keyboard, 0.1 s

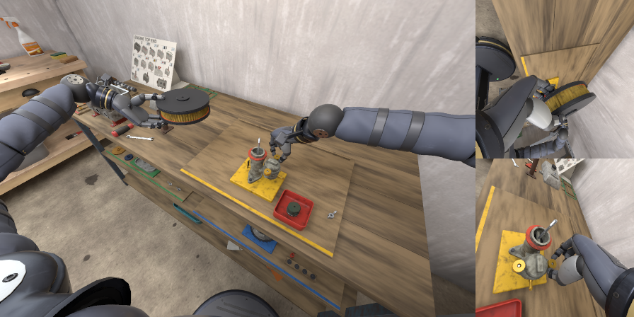R 133 414 410, 0 100 0, -45 0 89, 10, tips 13 30 124, 16 64 126, 7 45 62, -10 43 56, -22 42 51. L -232 285 506, 98 -16 10, -16 -99 -2, 42, tips 15 -19 124, 21 -76 125, 4 -76 125, -13 -75 121, -28 -72 109. Base. Camera 541, 0 72 69, 100 0 0

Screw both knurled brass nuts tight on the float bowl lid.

R> z6 thumb 0 -3 0 index 0 2 0 L> x15
